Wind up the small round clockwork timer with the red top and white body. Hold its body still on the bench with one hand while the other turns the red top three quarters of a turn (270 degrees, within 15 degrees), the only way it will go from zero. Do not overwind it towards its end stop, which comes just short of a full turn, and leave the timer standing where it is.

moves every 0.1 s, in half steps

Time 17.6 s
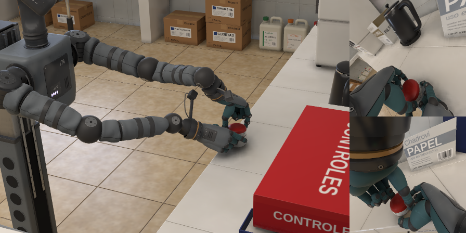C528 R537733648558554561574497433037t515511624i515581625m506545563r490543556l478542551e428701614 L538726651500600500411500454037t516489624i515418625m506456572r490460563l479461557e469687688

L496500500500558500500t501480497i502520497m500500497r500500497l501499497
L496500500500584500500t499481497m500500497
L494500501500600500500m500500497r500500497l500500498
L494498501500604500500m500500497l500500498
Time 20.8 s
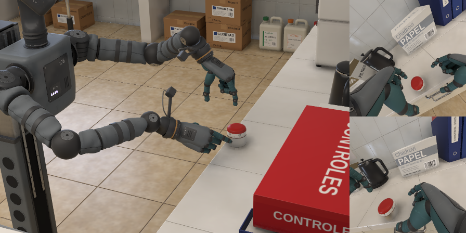C528 R522723633558554561574497433054t515499625i515594625m506544574r490540566l479539559e416698587 L527703656500600499409500542054t515500625i515406625m506456574r490460566l479461559e473686717

hold
R497498499
R499498498 L496498498
R502498499 L498500497
hold
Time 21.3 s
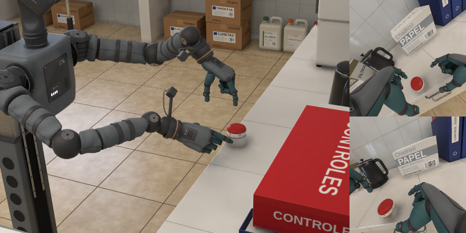C528 R522723633558554561574497433054t515499625i515594625m506544574r490540566l479539559e417697587 L527703656500600500409500542054t515500625i515406625m506456574r490460566l479461559e473686717

hold
hold
hold
hold
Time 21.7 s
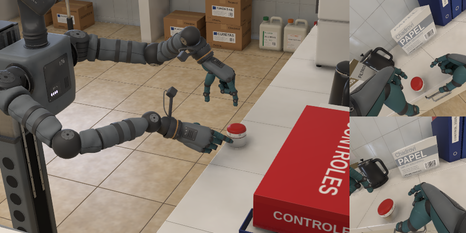C528 R522722633558554561574497433054t515499625i515594625m506544574r490540566l479539559e417697588 L527703656500600499409500542054t515500625i515406625m506456574r490460566l479461559e473686717

hold
hold
hold
